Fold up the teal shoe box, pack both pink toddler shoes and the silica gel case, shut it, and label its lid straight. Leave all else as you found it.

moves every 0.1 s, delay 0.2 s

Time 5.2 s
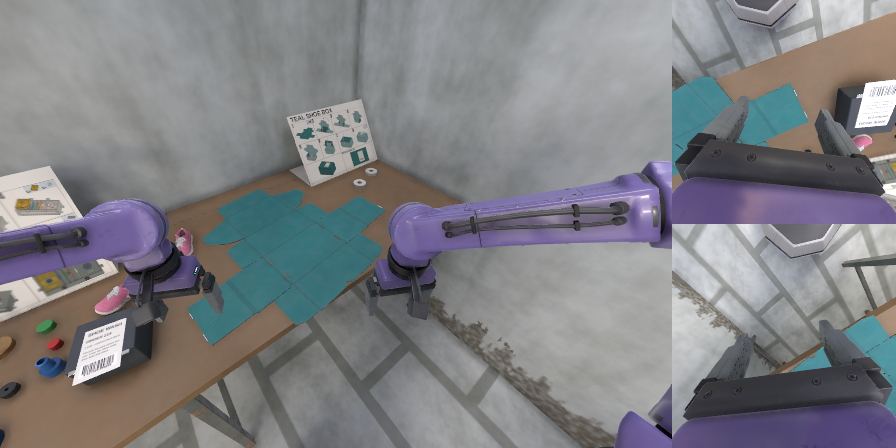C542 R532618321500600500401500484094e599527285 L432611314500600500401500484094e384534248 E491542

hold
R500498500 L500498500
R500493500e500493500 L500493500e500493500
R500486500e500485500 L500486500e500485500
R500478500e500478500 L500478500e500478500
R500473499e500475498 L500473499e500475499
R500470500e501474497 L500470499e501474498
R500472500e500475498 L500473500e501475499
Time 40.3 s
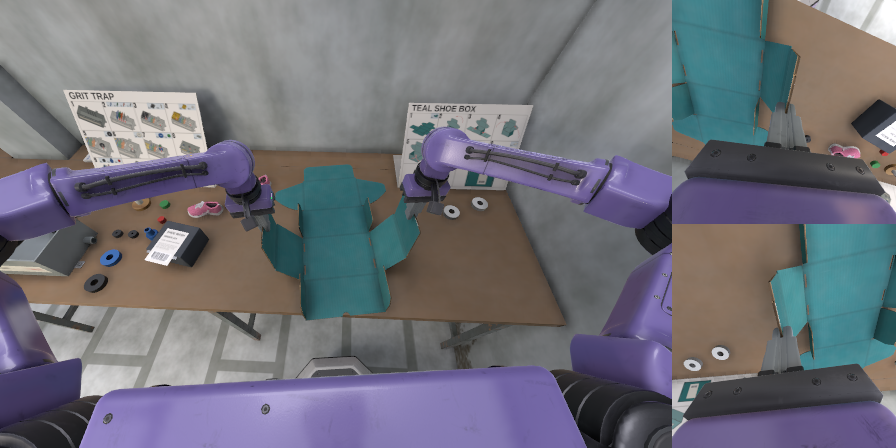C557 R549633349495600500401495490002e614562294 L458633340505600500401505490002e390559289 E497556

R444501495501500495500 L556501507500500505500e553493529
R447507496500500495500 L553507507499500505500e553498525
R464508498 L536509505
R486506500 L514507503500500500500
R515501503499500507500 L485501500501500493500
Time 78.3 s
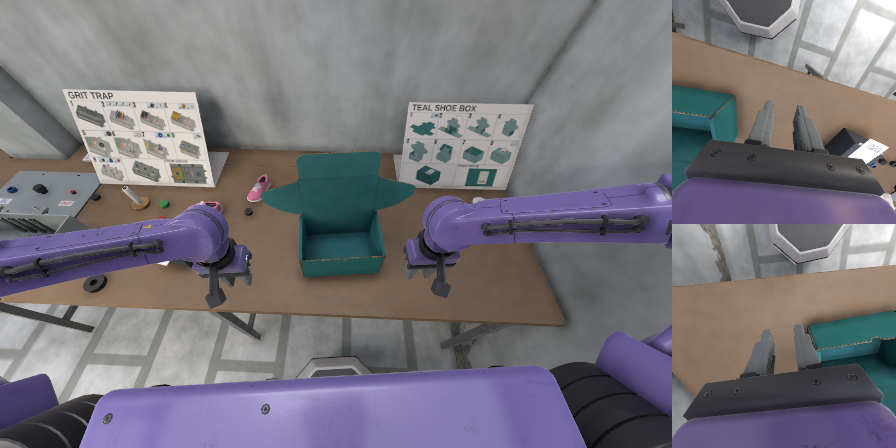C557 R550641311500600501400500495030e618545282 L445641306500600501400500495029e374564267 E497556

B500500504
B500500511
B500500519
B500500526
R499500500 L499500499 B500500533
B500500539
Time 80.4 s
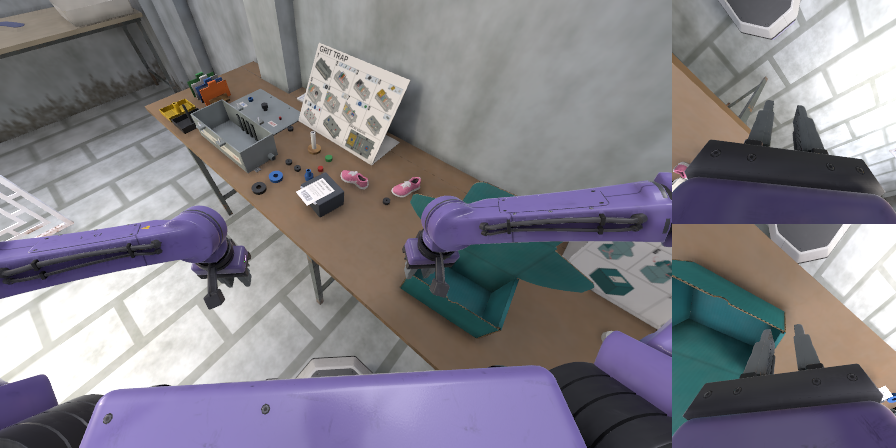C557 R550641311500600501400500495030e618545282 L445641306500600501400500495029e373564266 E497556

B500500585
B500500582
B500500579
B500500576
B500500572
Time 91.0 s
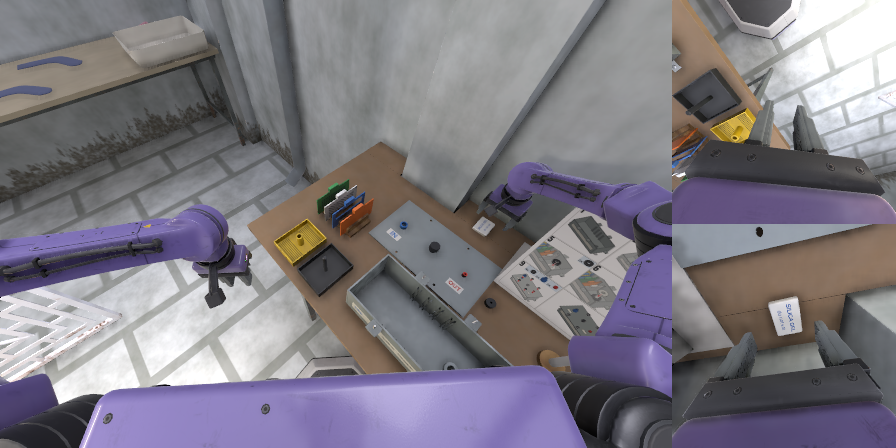C557 R631667369513599512434500575082e616569292 L445641306500600501400500495029e374564267 E497556

R500500501
R501500501
hold
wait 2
R498511500500499500500
R496522500
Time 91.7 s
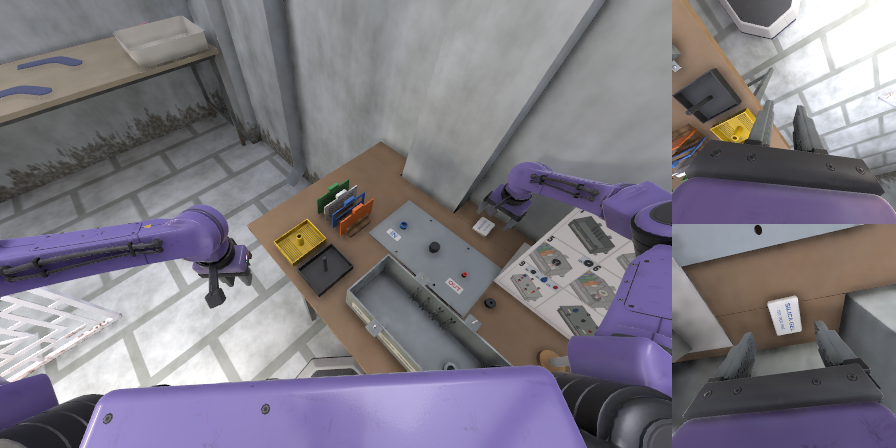C557 R631667369513599512434500575082e616569292 L445641306500600501400500495029e374564267 E497556

R497530501500498500500
R500529503
R502525503
R502520502
R501512501
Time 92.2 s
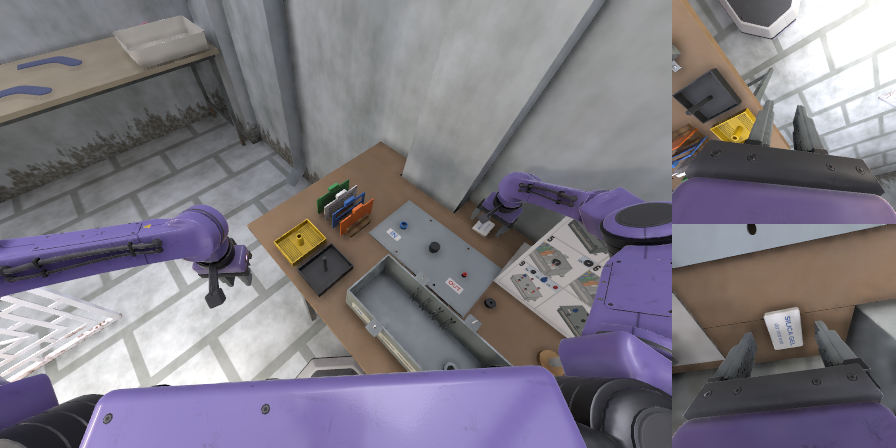C557 R631678370513599511432500574082e613575295 L445641306500600501400500495029e374564267 E497556

hold
hold
R500499500500500500482
hold
hold
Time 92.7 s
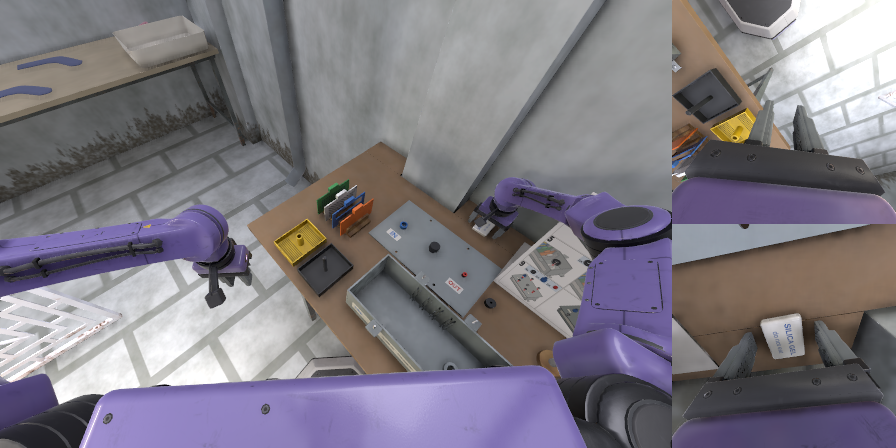C557 R631682370513599512432500573082e610579297 L445641306500600501400500495029e374564267 E497556

R501500500
R501500500500500500460
R500500500500500500460
R499500500500500500490
R499500500500500500490
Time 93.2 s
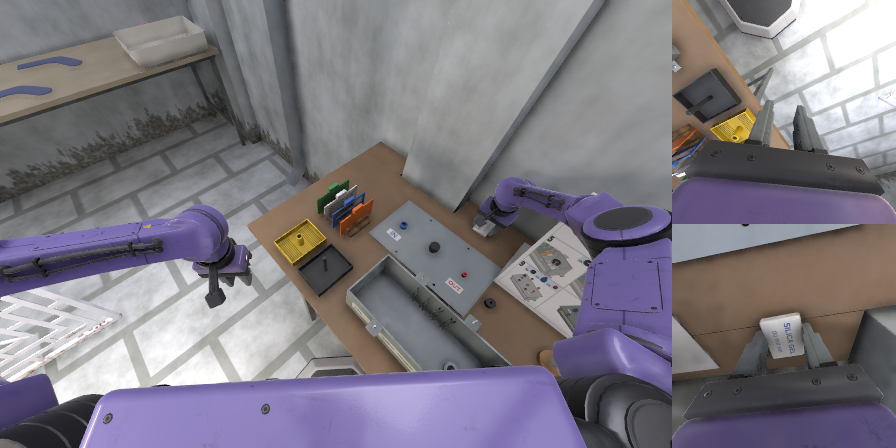C557 R631682371512599512432500574049e610579297 L445641306500600501400500495029e374564267 E497556

R500500500500500500490
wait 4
R498486498
R496470496
R491453492500499500500e520463482
R484446486499497500500e523461474
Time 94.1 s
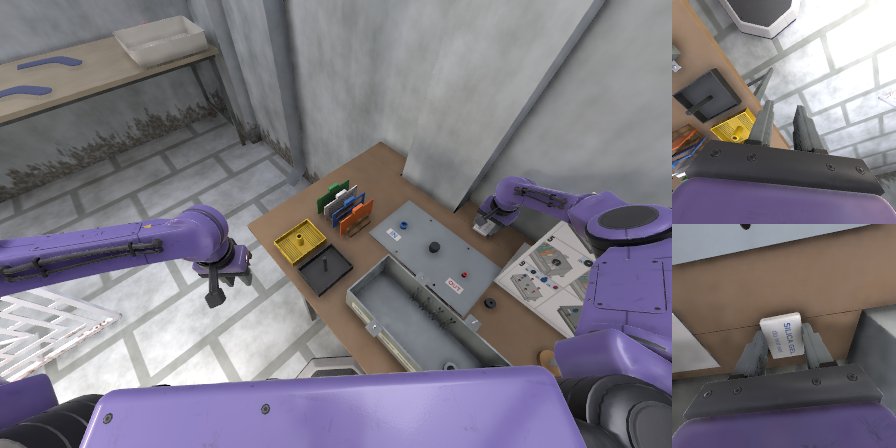C557 R631679370513598512432500574049e611578297 L445641306500600501400500495029e374564267 E497556

R472449479498493500500
R462457472497489501500
R455465467496486501500
R451470465496484502500e516484471
R450472464496484502500e514490473
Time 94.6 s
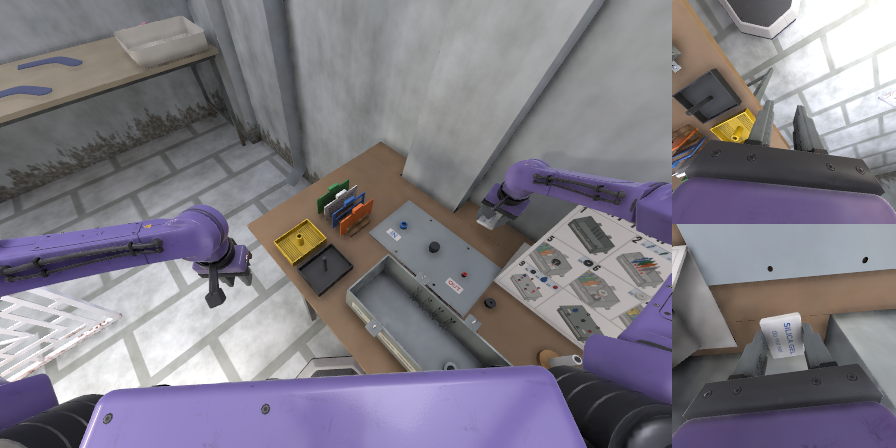C557 R619658362511599512425500566049e620561286 L445641306500600501400500495029e374564267 E497556

R450473464496484502500e512494476
R450473464496484501500e509493479
R449474464496483501500e506495485
R448477463495483501500e504495489
R447480462495483502500e501493494
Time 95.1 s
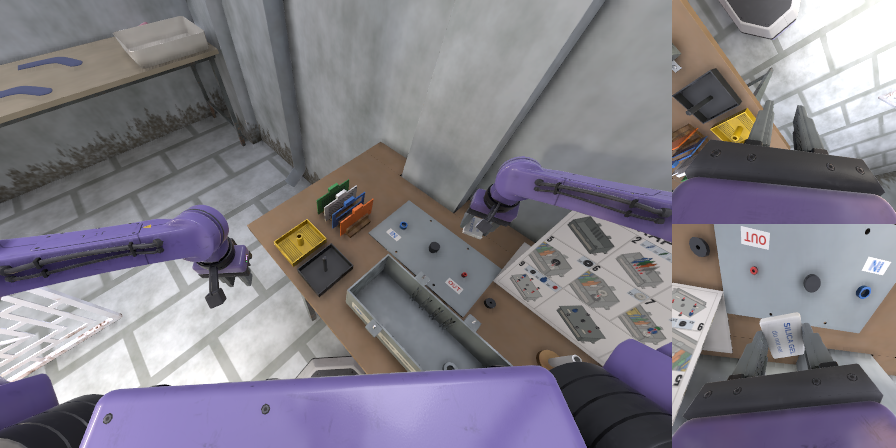C557 R596645346507599510411502545049e627556273 L445641306500600501400500495029e374564267 E497556

R447485461496483502500e498491499
R446488460496483502500e494488505
R446493460496483502500e490486511
R445495460496483502500e486484517
R445497460496483502500e482482522
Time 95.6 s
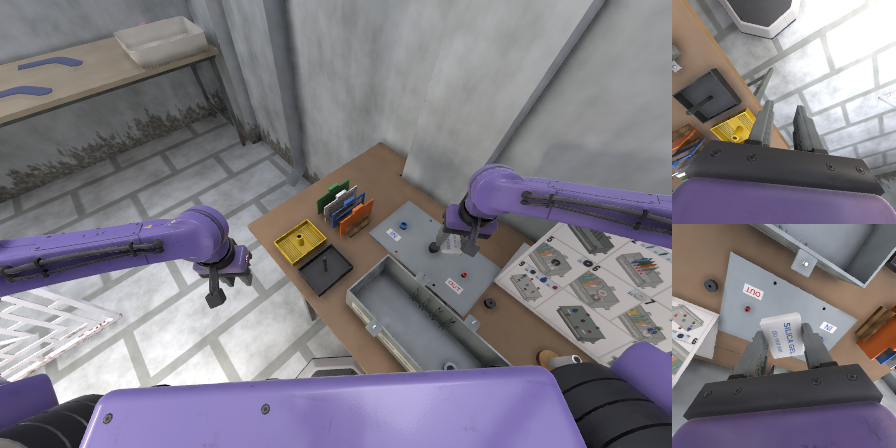C557 R572637328503600505402502519049e627552270 L445641306500600501400500495029e374564267 E497556

R449498462496484502500e479483524
R465499473497489501500e484488518
R483499486
hold
hold
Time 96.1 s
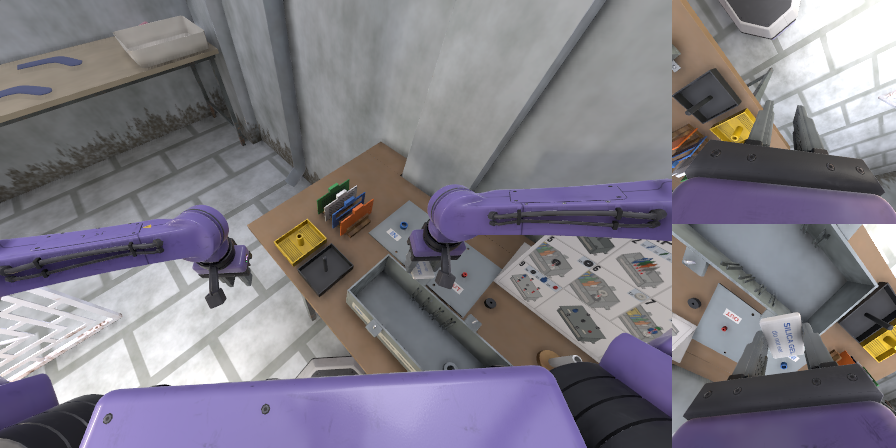C557 R551636312501600500400501496049e619544280 L445641306500600501400500495029e374564267 E497556

hold
hold
B498500502
B492500509
B481500518
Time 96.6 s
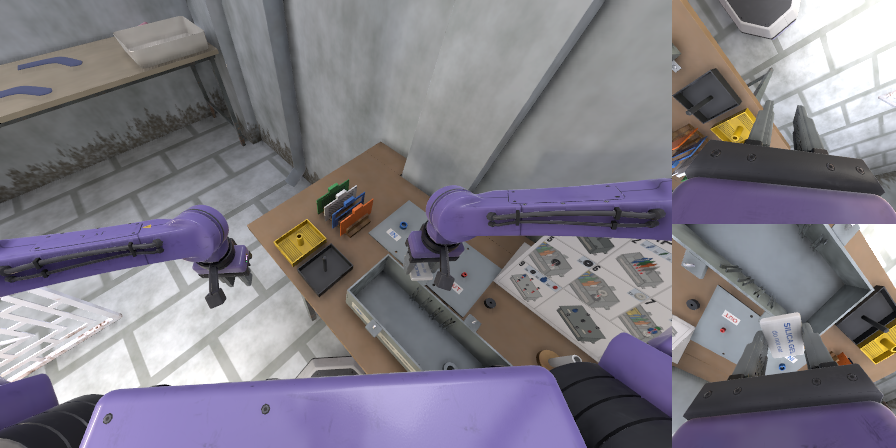C557 R550636312500600500400500496049e619544280 L445641306500600501400500495029e374564267 E497556

B470499525
R499498496 B460499529
L499498495 B451499536
R500499498 B444499544
B438499553
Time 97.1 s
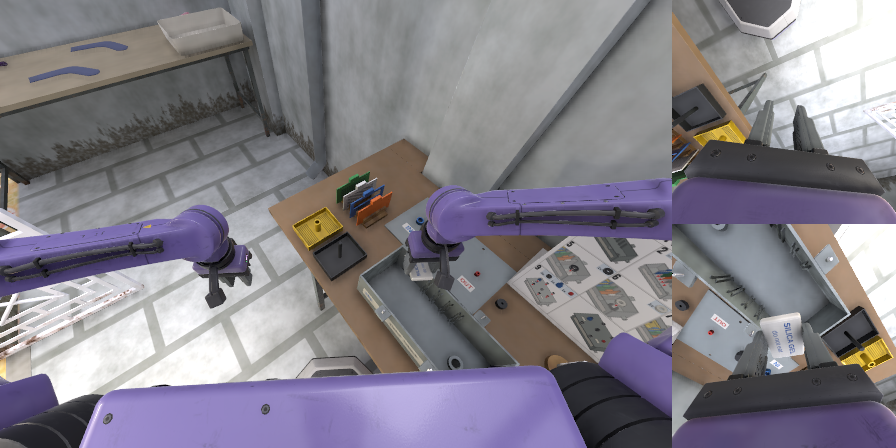C557 R551636312501600500400501496049e620544280 L445641306500600500400500495029e375564271 E497556

B434498559
B432498564
B431498565
B433498564
R501501500500499501500 L501500500 B436498563
